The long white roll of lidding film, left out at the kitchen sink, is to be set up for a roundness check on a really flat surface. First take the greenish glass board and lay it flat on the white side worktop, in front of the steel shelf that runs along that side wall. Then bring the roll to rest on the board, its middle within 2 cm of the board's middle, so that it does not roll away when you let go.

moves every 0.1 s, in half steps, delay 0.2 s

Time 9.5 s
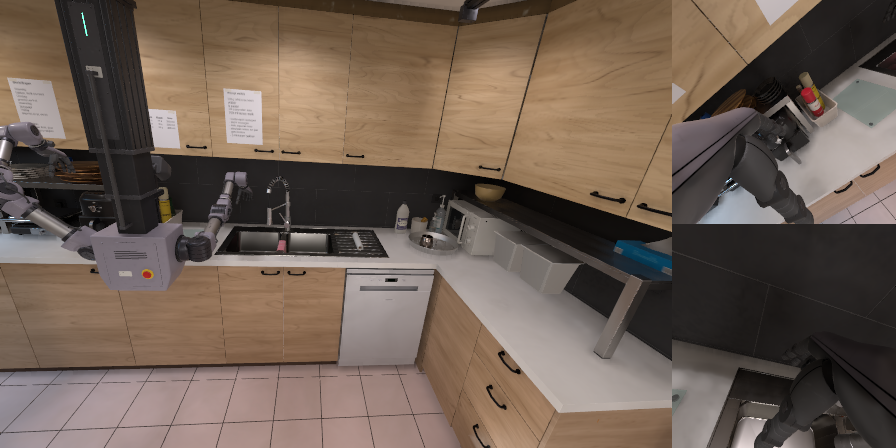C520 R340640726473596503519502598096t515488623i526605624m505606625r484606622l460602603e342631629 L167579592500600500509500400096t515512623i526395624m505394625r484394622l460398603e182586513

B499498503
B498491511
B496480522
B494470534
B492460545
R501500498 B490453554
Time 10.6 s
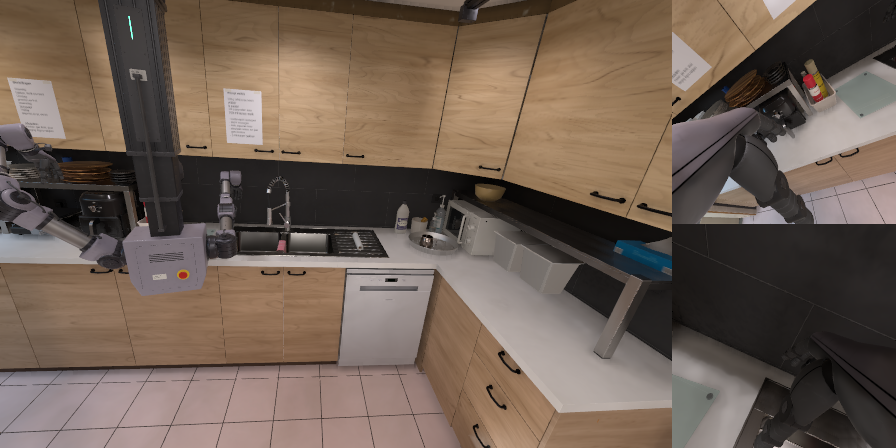C520 R320640730473596496491502600096t515488623i526605624m505606625r484606622l460602603e347631637 L190579555500600500535500407096t515512623i526395624m505394625r484394622l460398603e221586485

B489435575
B489438571
B490443564
B491449558
B492456551
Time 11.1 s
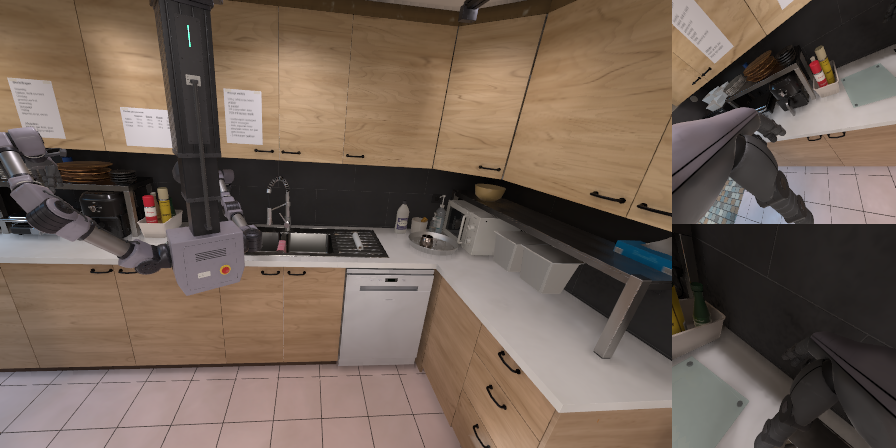C520 R298640729476596488462502593096t515488623i526605624m505606625r484606622l460602603e352631649 L226579523500600500562500421096t515512623i526395624m505394625r484394622l460398603e282586464

B493466540
B494474530
B496484519
hold
hold
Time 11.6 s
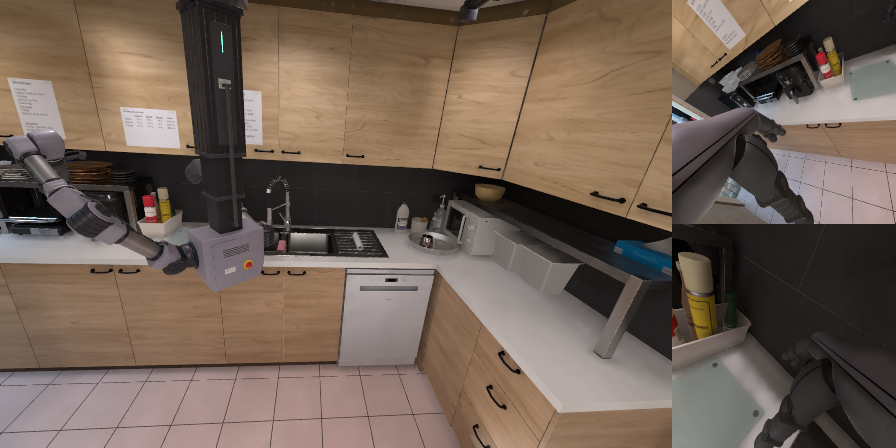C520 R288640727478596485450502587096t515488623i526605624m505606625r484606622l460602603e352631654 L245579512500600500572500431096t515512623i526395624m505394625r484394622l460398603e306586462

hold
hold
hold
hold
hold
